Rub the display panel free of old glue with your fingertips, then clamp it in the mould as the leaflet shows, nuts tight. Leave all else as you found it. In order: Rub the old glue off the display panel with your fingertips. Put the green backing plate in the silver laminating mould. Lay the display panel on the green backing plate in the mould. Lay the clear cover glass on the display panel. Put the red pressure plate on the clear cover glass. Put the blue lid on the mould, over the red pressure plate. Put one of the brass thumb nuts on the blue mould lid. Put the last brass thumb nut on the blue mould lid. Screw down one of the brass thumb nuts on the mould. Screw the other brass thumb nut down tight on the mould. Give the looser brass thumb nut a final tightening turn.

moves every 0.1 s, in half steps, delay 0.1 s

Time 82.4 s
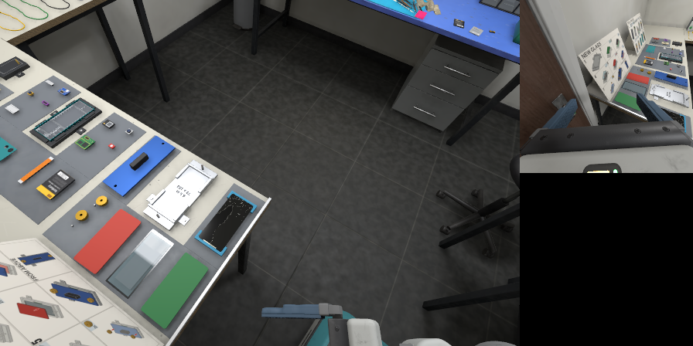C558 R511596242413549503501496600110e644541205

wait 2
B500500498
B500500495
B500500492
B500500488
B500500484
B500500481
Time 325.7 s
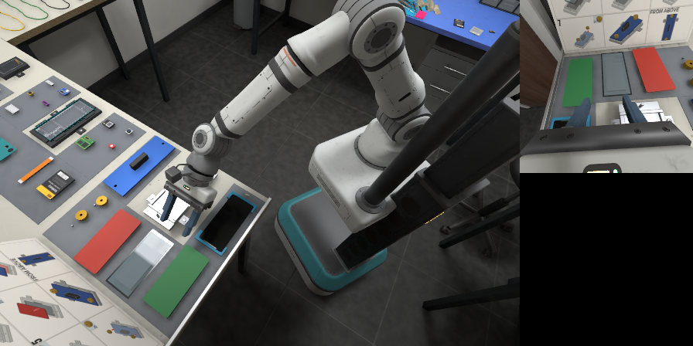C558 R461661307462568437414500552055e551561367

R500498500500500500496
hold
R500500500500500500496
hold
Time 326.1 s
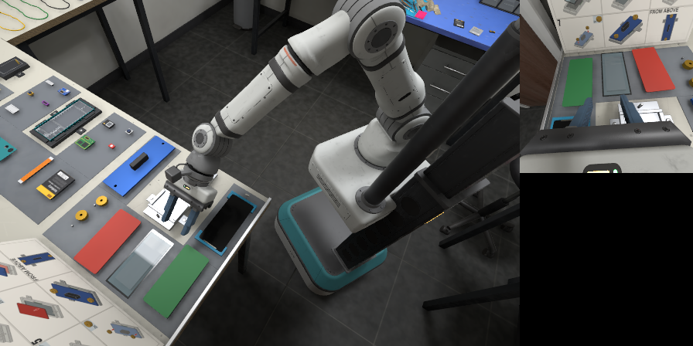C558 R461660307462568438414500552047e551561367

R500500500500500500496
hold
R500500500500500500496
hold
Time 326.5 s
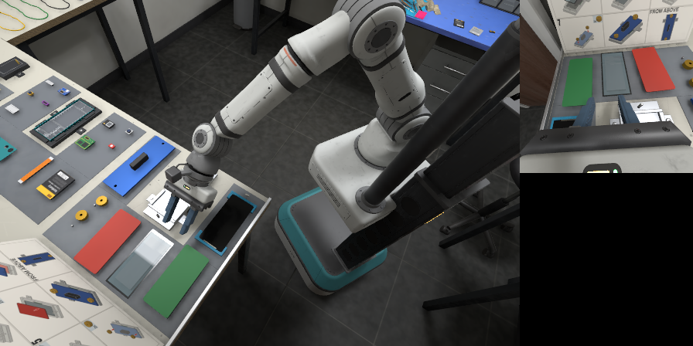C558 R461661307462569438414500552039e551561367

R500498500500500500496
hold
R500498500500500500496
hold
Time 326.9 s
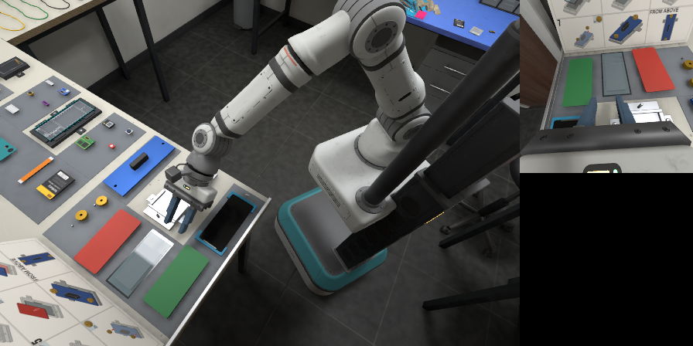C558 R461660307462569438414500552031e551561367

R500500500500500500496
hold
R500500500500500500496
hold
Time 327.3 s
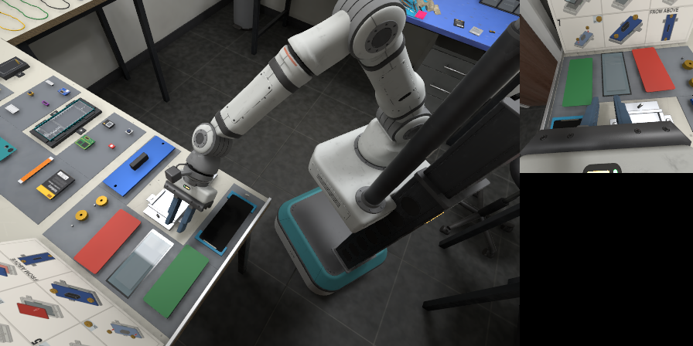C558 R461660307462569438414500552023e551561367

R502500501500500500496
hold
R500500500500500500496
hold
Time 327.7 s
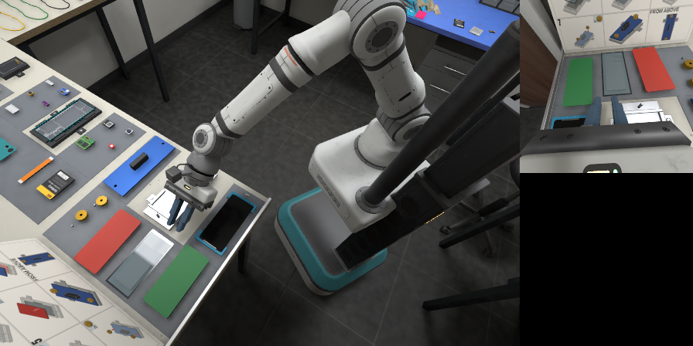C558 R461661307462569438414500552015e552561367

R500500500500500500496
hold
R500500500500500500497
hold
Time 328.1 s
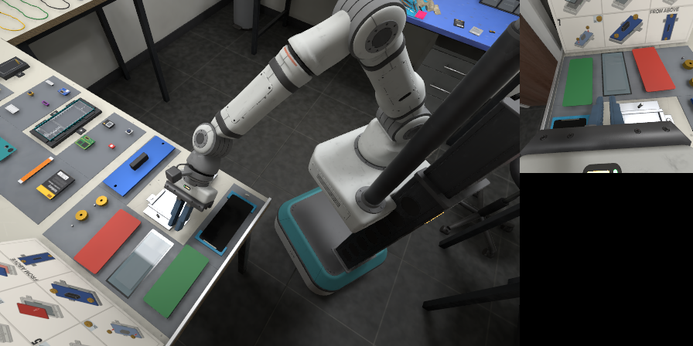C558 R461661307462569438414500552006e551561367

R500500500500500500497
R502498488500500500540
R504498459500500500540
R510500430500500500540
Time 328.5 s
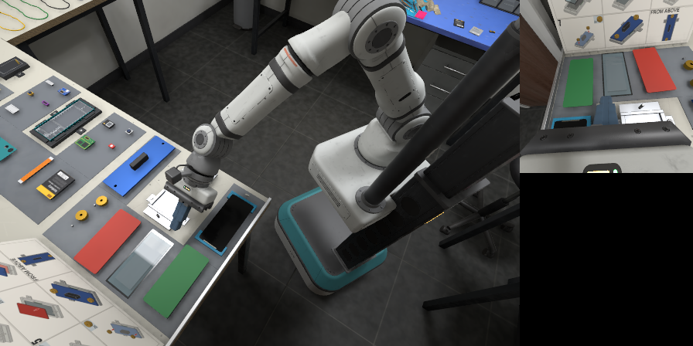C558 R461660306462569438414500552000e551561367

R513500407500500500540
R513500399500500500540
R513506399500500500540
R510516417500500500540
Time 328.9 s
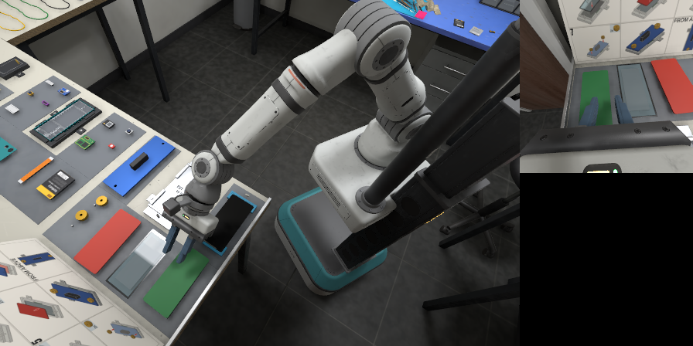C558 R464661287462569438414500552035e552564358

R505528451500500500540
R502530482500500500540
R501518496
hold
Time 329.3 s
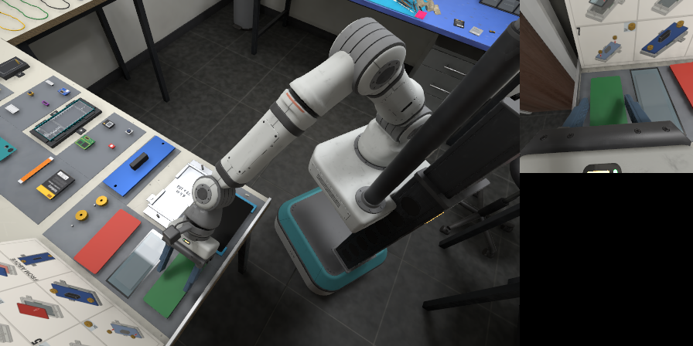C558 R465666278463569438414500552071e551568352

hold
hold
R499510502498498499496
R499520502
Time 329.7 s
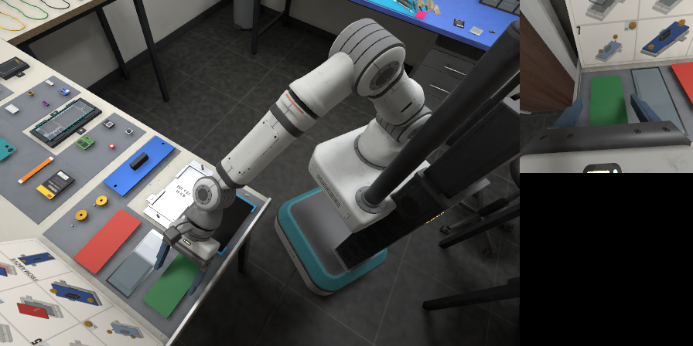C558 R465666278463569438414500552088e551568351

R499524502
R500520500
hold
R500504500
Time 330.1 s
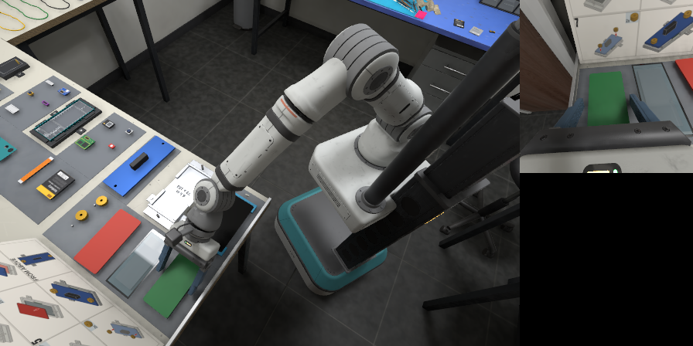C558 R465670278463569437414501551084e549570351

hold
hold
R500500500499500502494
hold
R500498500500500500500
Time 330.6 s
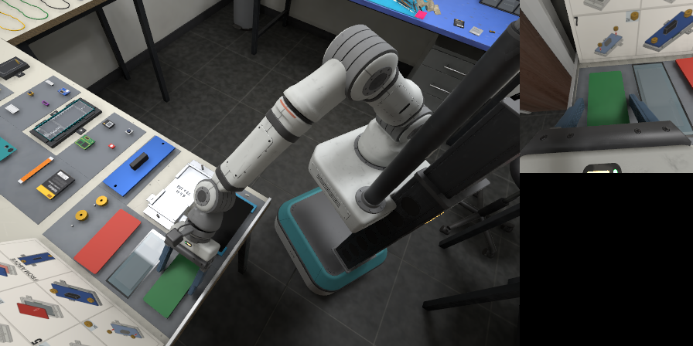C558 R465671278463568437414500551079e549571351

R500498500500500500494
hold
R500500500500500500494
hold
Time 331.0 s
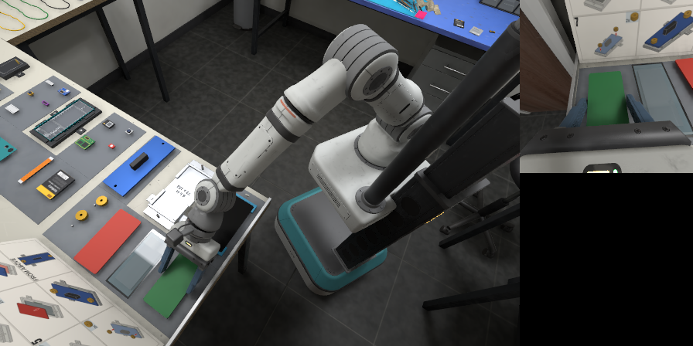C558 R465670278463568437414500551073e549571351

R500500500500500500494
R499484502
R499454508
R496440532
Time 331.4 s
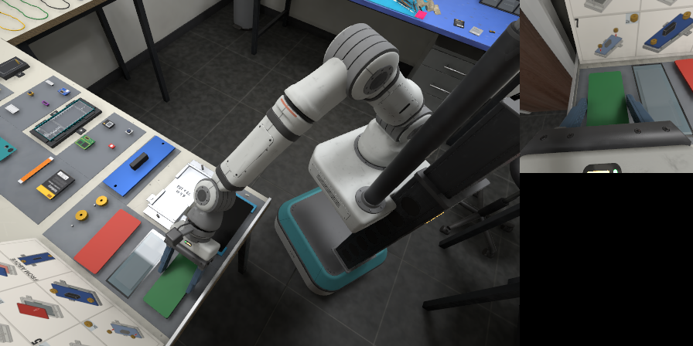C558 R465669278463568437414500551072e549570351

R493454569
R487478599
R486490611
R488498611
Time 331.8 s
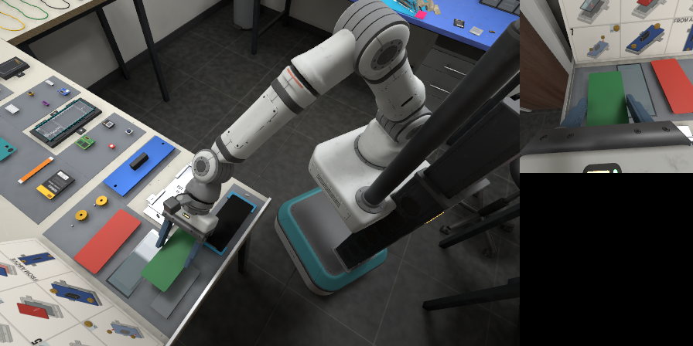C558 R463661293463568437414500551072e552564359

R488500611501502498500
R487500613
R487500613
R488504611
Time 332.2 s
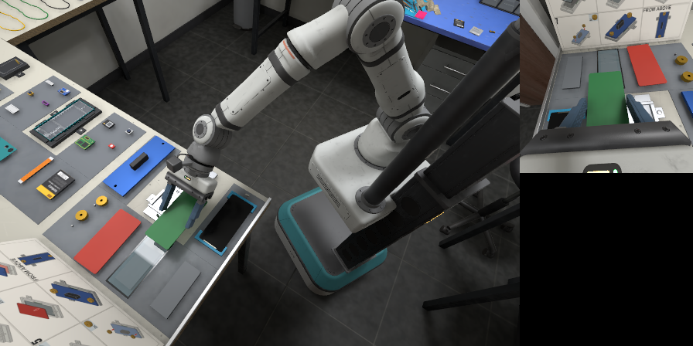C558 R460660316462568437414500552072e551561370

R487506607
R490516585
R496532547
R500536513
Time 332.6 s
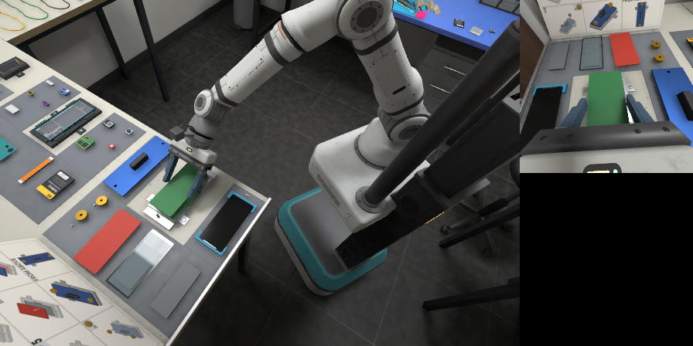C558 R458663335462568437414500552072e550560380

R500522500
hold
hold
hold
R502504501
